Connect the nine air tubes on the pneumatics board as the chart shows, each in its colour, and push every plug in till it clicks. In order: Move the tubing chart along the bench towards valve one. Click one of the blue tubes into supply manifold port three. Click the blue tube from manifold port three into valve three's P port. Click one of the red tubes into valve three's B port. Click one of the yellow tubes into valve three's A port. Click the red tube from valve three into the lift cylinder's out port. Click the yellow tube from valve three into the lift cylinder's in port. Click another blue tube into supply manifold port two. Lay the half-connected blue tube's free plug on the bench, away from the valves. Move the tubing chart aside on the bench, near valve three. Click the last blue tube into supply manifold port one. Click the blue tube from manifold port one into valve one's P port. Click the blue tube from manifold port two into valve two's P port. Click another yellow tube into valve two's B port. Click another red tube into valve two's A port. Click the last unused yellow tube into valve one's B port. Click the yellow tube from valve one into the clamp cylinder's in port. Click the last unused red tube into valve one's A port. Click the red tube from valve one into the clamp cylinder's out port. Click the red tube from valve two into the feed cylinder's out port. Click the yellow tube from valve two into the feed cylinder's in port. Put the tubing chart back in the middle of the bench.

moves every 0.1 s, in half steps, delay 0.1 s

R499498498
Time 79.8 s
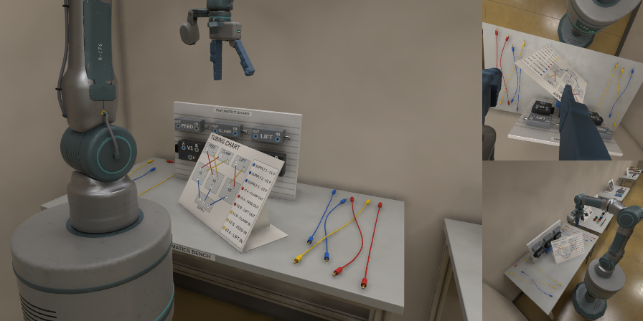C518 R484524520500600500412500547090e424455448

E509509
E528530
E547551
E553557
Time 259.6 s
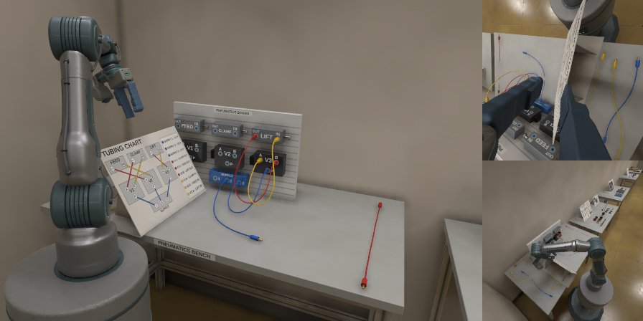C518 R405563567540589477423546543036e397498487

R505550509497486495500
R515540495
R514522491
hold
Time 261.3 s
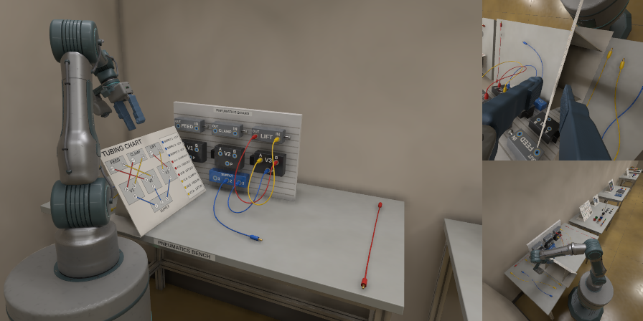C518 R407576568545587479421550536036e395500491

R531554481
R531538481
R528518485502500499465
R519504489
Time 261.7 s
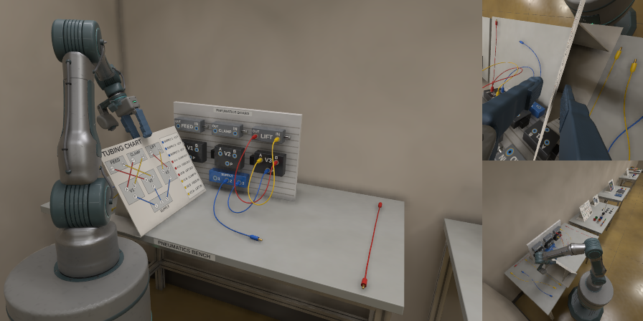C518 R414587565546586479421550536036e397499490

R508498494
hold
hold
hold
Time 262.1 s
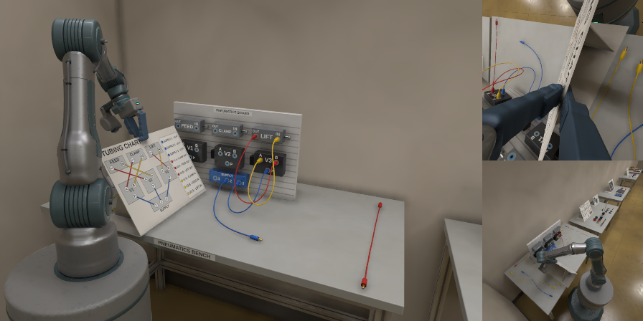C518 R415587564546587479421550536002e397499490

hold
hold
R501482497
R498466496
R492458497500506500500
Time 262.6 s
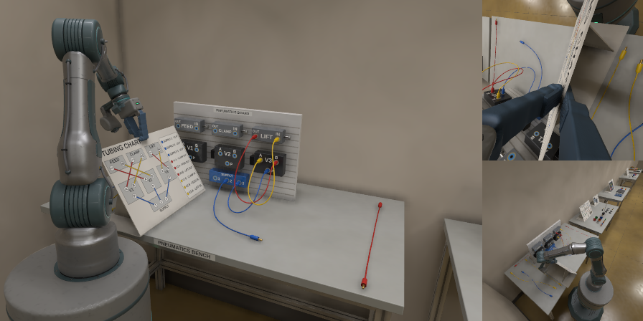C518 R415586564546587479421550536003e397499489

R484460499500514500500
R476468501499522498500
R471480502501528497500
R473490497501532497500
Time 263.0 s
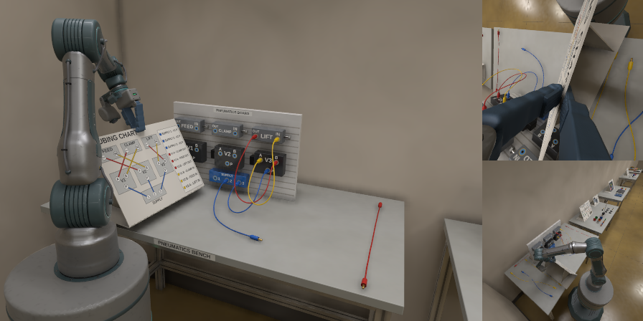C518 R411578565542587473426550546003e396500492

R477494494500534500500
R483496491500534500500
R489496488501536499500
R494496486500536497500
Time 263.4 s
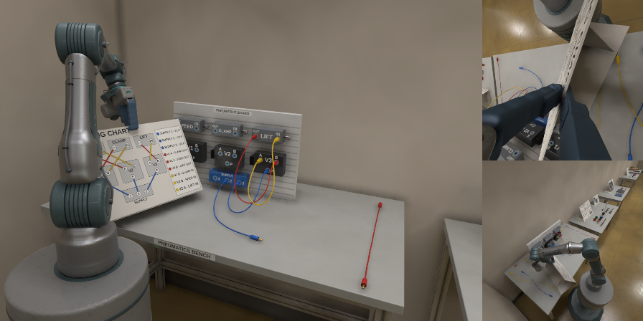C518 R406577564533587463441550564003e397502496

R497496482498534499500
R503496480500534500500
R509496478500536500500
R513496475499534497500
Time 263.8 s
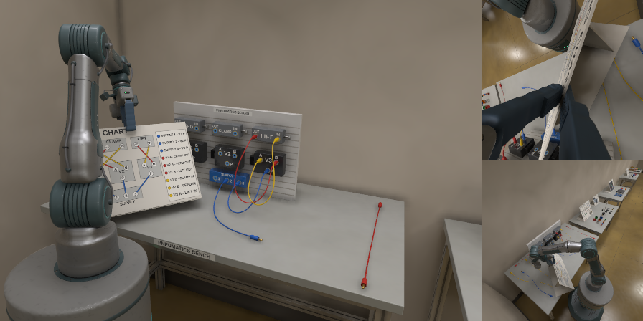C518 R406577560522587456461549578003e399502497

R517496472499534497500
R523496468498534499500
R529496465498534499500
R535496463498532498500
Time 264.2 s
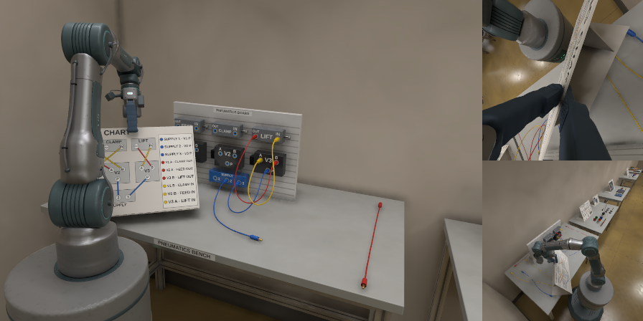C518 R410577555509587451484550585003e402501494

R539494459500532498500
R544494456500530500500
R549496455498530500500
R552498454498528498500
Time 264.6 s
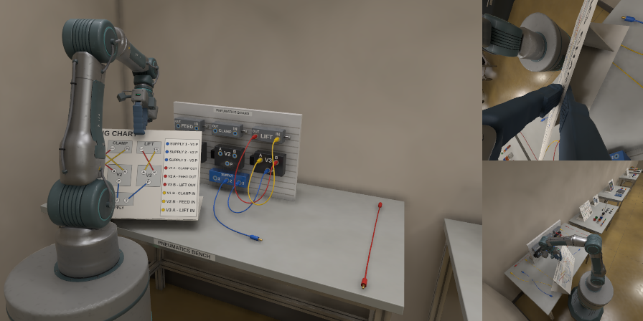C518 R419577546497587450505550587003e406498487

R558496452498526498500
R561494450500526498500
R565496448500524498500
R569496449498520499500
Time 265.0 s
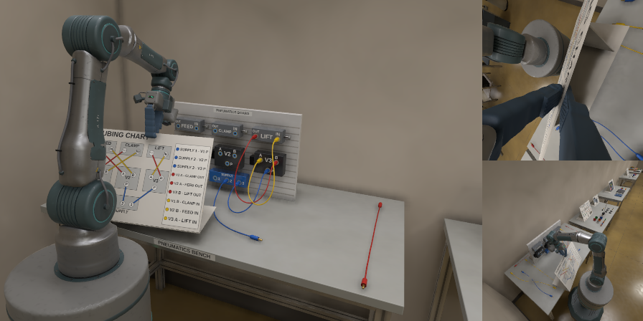C518 R431577536486587452524549584003e409497480

R572496448497518499500
R576496450497516499500
R579496449499512498500
R581496451499508498500
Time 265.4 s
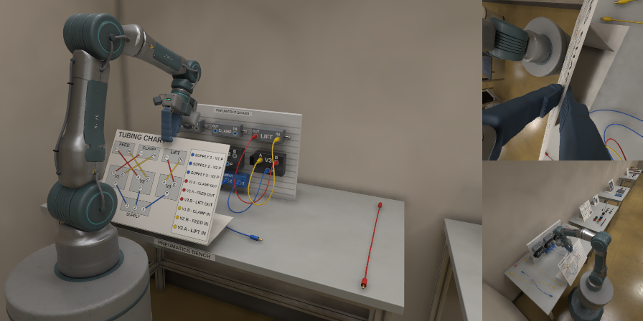C518 R445577526480587454534550580003e412497477

R582496453497506499500
R584498457
R587498459
R587496460499496498500
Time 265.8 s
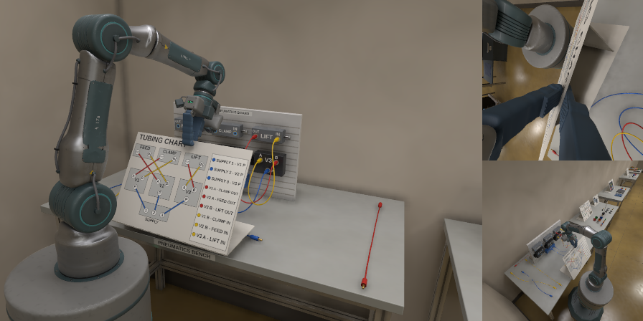C518 R466577515478587455539550577003e419498477

R589496464499494498500
R590496469497490499500
R589498473497488499500
R588498477499484498500
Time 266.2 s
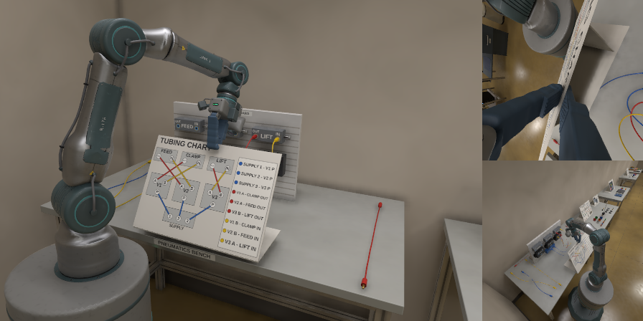C518 R483577508480587454536550579003e426499479

R590496481500480500500
R587496485498478501500
R586498491497476499500
R581498498499472498500
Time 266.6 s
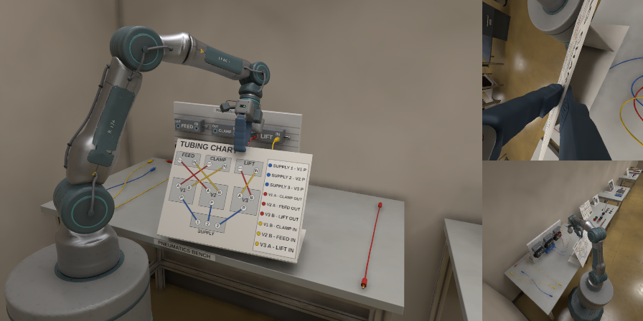C518 R505577503486587452523550583003e438504483

R577496501499470498500
R573496506498468498500
R568496510498468500500
R566496517500466500500
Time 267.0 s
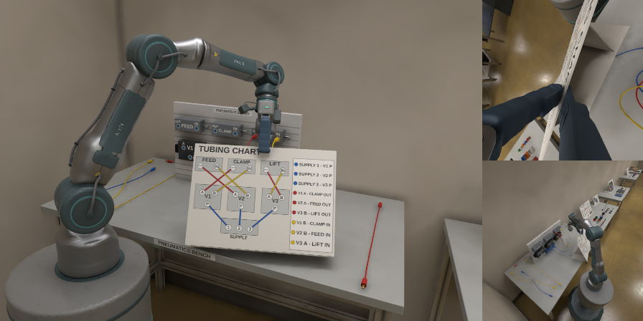C518 R522577504498587450505550586003e445509487

R562496519500466498500
R557496520498466498500
R554496524498466500500
R550496527500466500500
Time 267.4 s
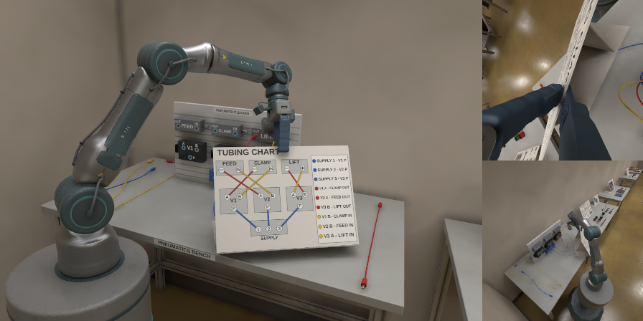C518 R536577508510587451483550585003e450512490

R549496528499466498500
R545494531499466497500
R543496533498466499500
R541494534500466500500
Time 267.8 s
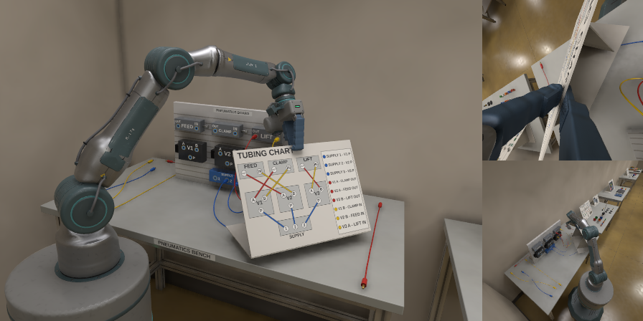C518 R547577514523587455461550577003e453515493

R539496537501466498500
R535496541499466497500
R535496543498466499500
R535496545498468499500
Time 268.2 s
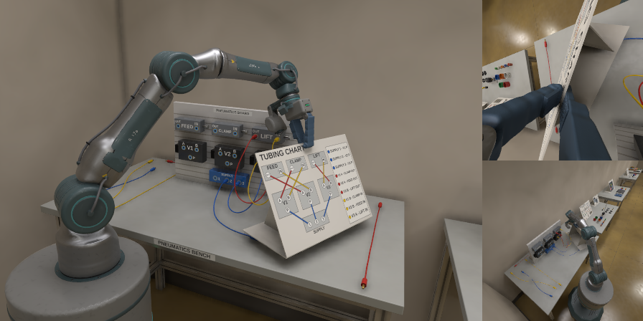C518 R556577523534587463442550564003e456518495

R535494547500468497500
R532494552499468499500
R530496556500470500500
R527506555502472499500
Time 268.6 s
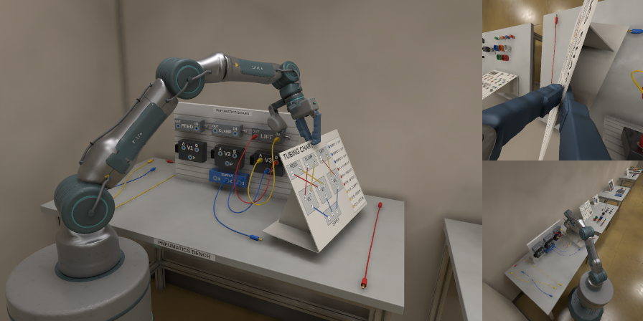C518 R564577534541587472428550548003e460523499

R522512550501476497500
R513520536499482498500
R507532523499490498500
R502532508
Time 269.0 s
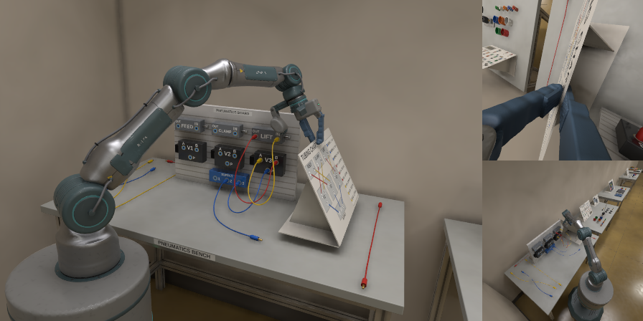C518 R569582544545587479421550536003e462527503

R496524502
R495510498
hold
R497500497
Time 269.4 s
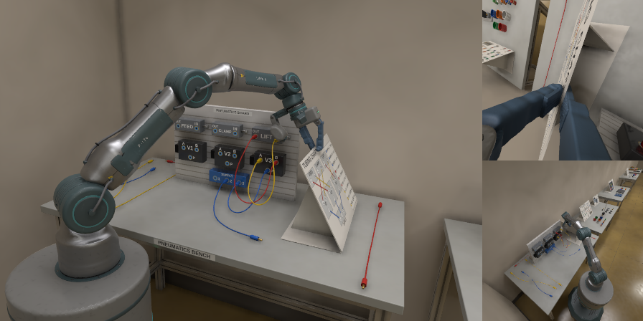C518 R570587545546587480421550536003e462527503

hold
R497496499
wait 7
R497496499499500498524
R497496499500500500500
hold
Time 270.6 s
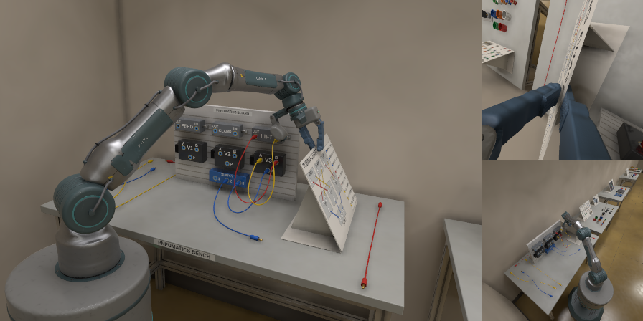C518 R570587545546587480421550536027e462528503

hold
hold
R486488502
R471474509
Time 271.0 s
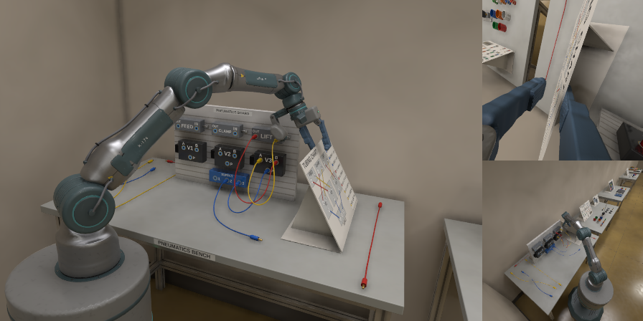C518 R569586545546587480421550536030e463528503

R455454516501496502500
R444438521502488504500
R428440520502476506500
R409454519503466507500
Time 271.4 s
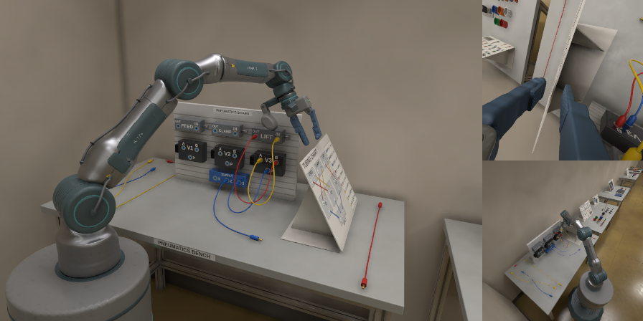C518 R557575549546588485417548528030e453519500

R396472518501460510500
R392484515501458512500
R391494515500458512500
R391498512501458512497
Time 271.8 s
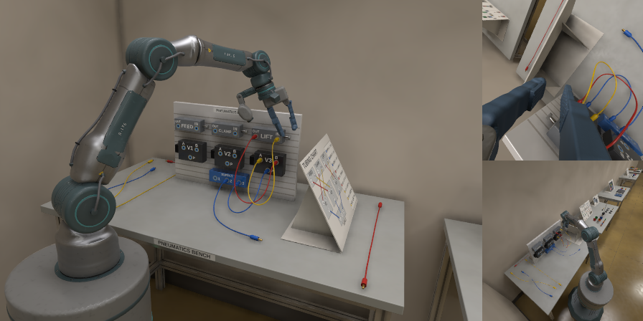C518 R535572553542591499409542501030e437506491

R390502511500458512500
R391506511497458514500
R393508510496456514500
R393510510497456514500
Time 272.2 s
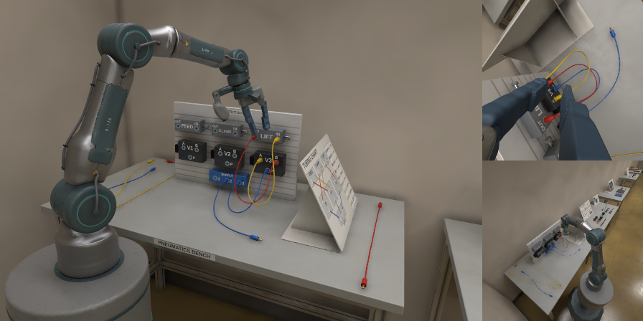C518 R511573555532594510411534470027e424500483

R392512509496456511500
R395514508495456511500
R394514508494456512500
R396514507492456512500
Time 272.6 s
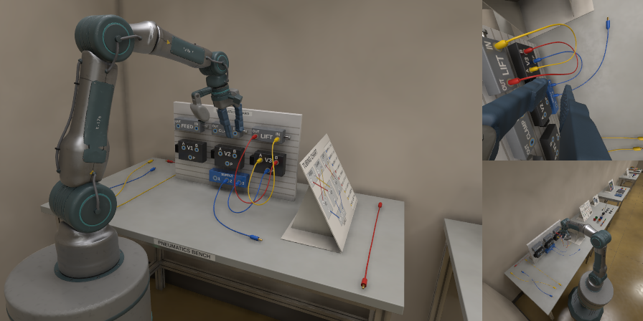C518 R488577557521597515423526441027e416497476

R398516505492456511500
R397518504491454510500
R398518505491454508500
R397520504491456507500
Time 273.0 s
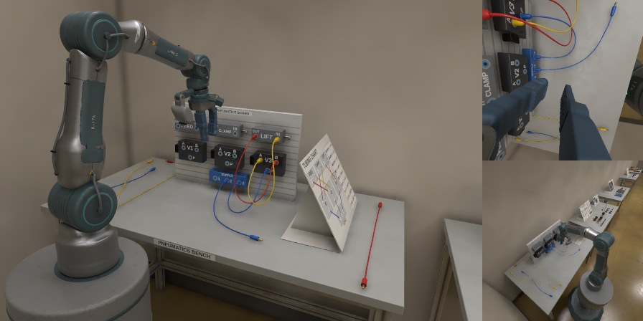C518 R466581559510599514447517417027e410496473

R400520503490456507500
R400522504489454506497
R399522504487454506500
R400524504487454506500
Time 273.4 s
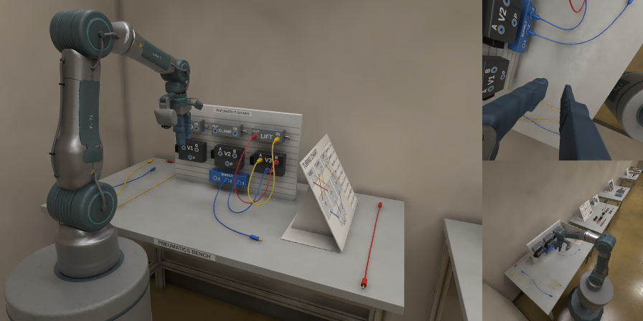C518 R444586560504600507477508403027e407495472

R402524503489454505500
R403524502490454501500
R402526502488456501500
R402528501488456502500
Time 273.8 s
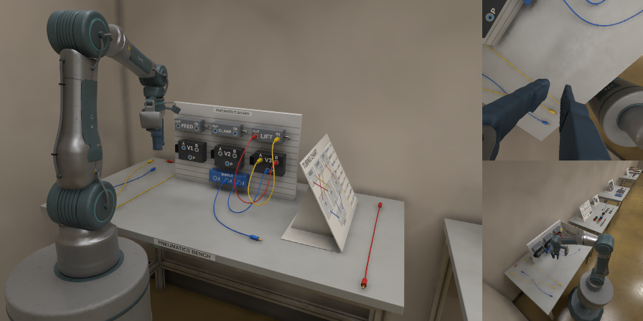C518 R423592560502600499512499401024e404496474

R403530503488454501500
R404528501490454500500
R404530501490456497500
R405532501491456496497
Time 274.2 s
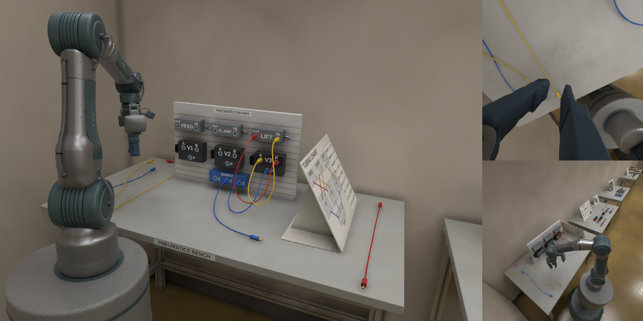C518 R402598561505600492544490411024e401497480

R405534502490456497500
R406536504490456497500
R408538505492456494500
R408540503492456493500
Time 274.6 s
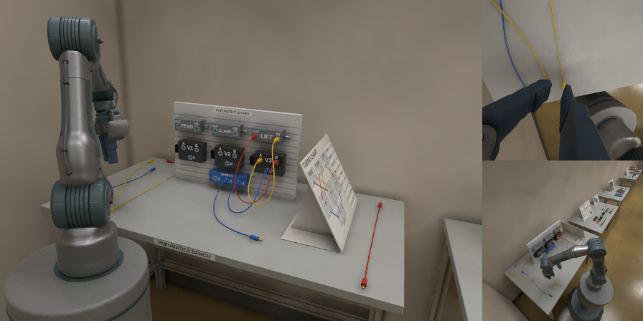C518 R382607562514598487570482432021e394499489

R409542502494458494500
R409546503495458494500
R413552502495456493500
R419556501496458493500
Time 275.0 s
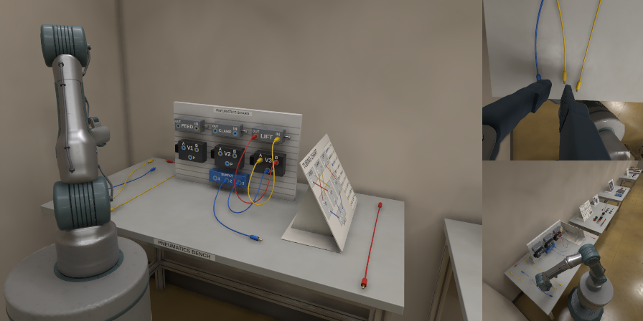C518 R364616563523597488586475455021e385503496

R436558499497460493500
R457560499497464493500
R481556499499474496500
R500548498502486498500
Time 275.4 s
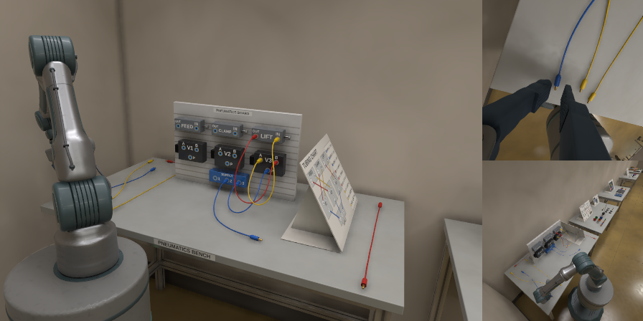C518 R352629563532595493593468482021e373509504

R506528497502494500500
R503510495
hold
hold
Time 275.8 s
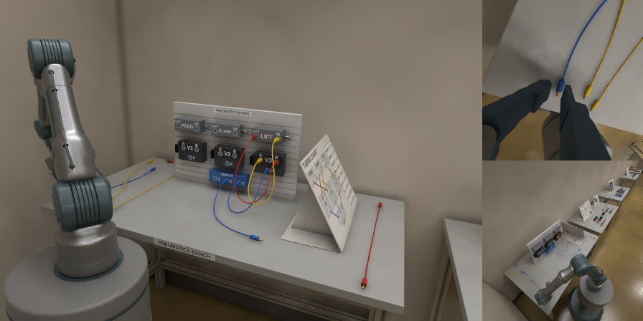C518 R353635563532594495593467486021e370512506

hold
R506508499
R512518500500502500500
R516528502
R518532501500502502500
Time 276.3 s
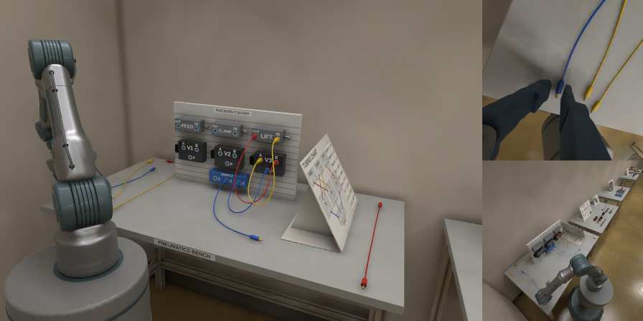C518 R354638563532594494593467485021e370513509

R518530499
R514522498502502500500
R508514499
R506510497
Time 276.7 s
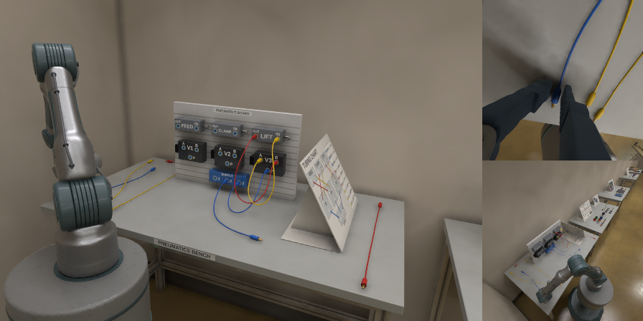C518 R357644564532595494593468484021e370515511

R504506497
R502504498
R502506498
R502508498
R502508498
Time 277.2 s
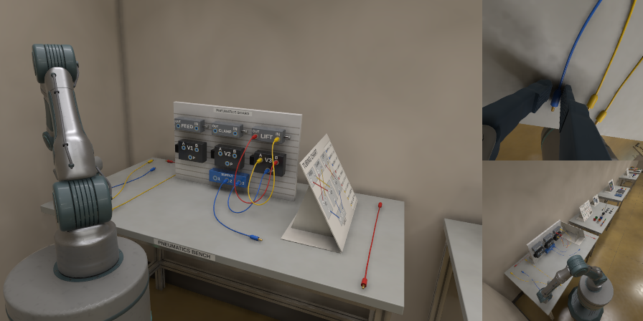C518 R358645564531595495593468484020e370515512

R504508497500500498488
R504508497
hold
hold
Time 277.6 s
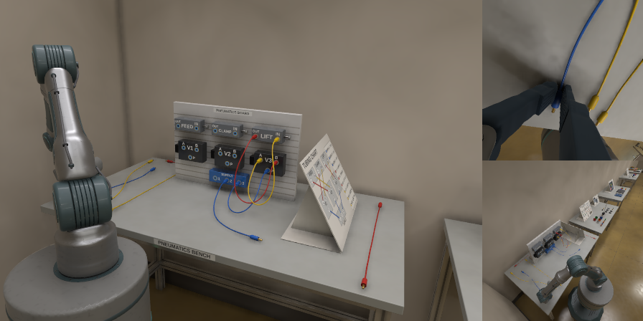C518 R358646564532595494593468484011e370515512

hold
hold
R501480496
R500454488
R494428467500500502500
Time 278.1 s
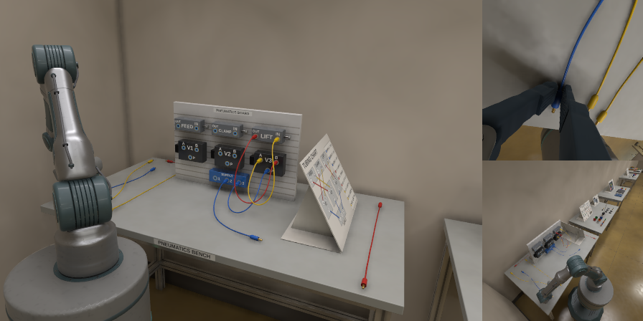C518 R358643564532595494593467484011e371513509

R488416445
R485404436498500502500
R485394438497500505500
R487384449497502507500
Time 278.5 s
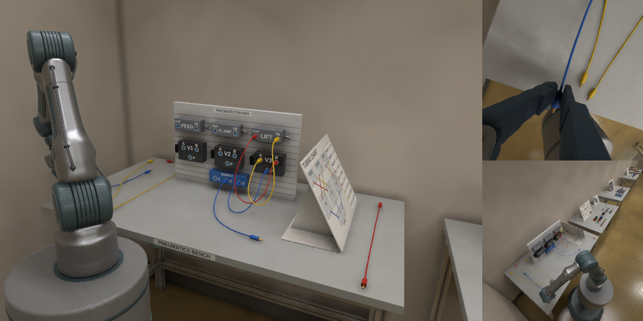C518 R355625552530595495594469484011e378503492

R491378461497502507500
R497374482497502509500
R503374504498502511500
R509378525497500515500
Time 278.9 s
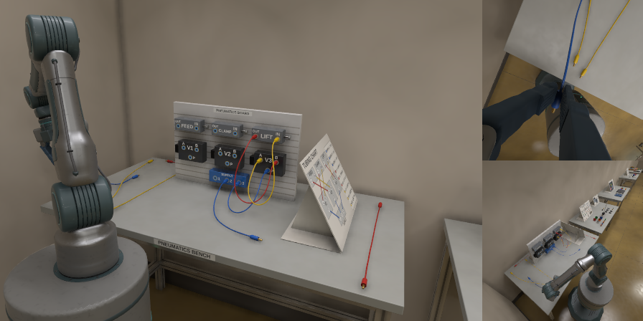C518 R354598546524597494596476483011e388497478

R512382541499502514500
R518388554499506516500
R522396563499510516500
R523408567499516516500
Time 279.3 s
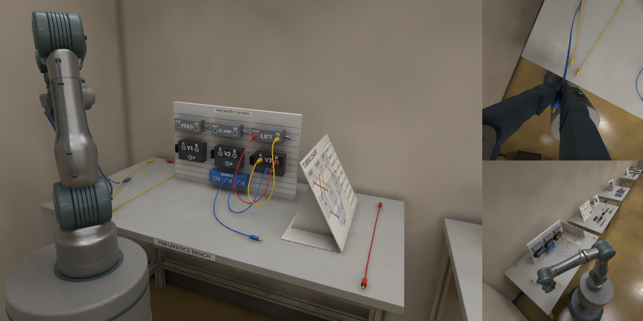C518 R356574556511599493597487481011e392497479

R523420567501522516500
R524430562502524516500
R524440558502522514500
R521448554503522514500
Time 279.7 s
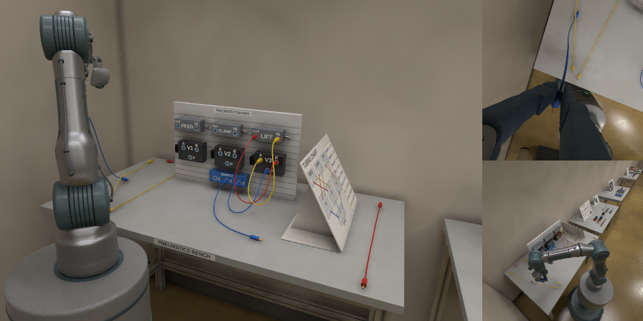C518 R361557570498600492594499466011e392499487

R520452552502522512500
R521456548503522512500
R520460546503522512500
R522462541503522510500
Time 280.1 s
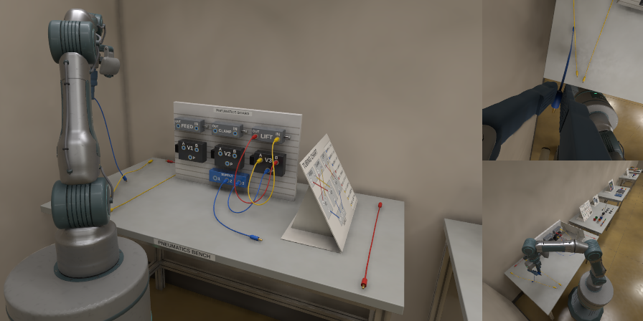C518 R365548581488599495587508451011e394501495

R522464541505520509500
R520466539505520508500
R521466537503522508500
R519466536503522508500
